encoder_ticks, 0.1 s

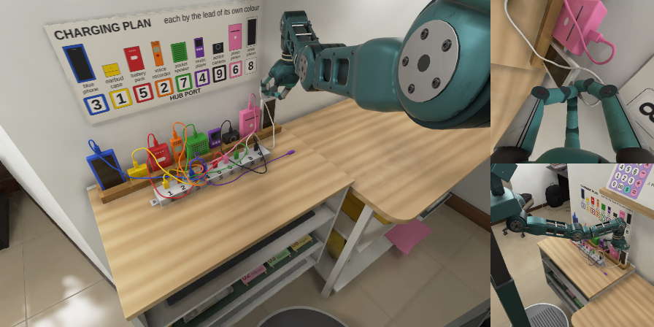R joints 28 61 40 -2 -108 -28, 659 -263 167, 54 2 -84, 84 -1 54, 1, tips 0 1 145, 11 6 152, -11 7 152. Torso joints 700. Base. Camera 10 283 592, 61 -42 -67, -55 -83 1
2362,2747,2500,2022,820,1726,1,0,1,145,11,6,152,-11,7,152,700,0,0,2048

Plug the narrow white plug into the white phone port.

2361,2754,2471,2020,835,1728,15,0,8,140,-16,-10,131,17,-9,131,699,0,0,2048
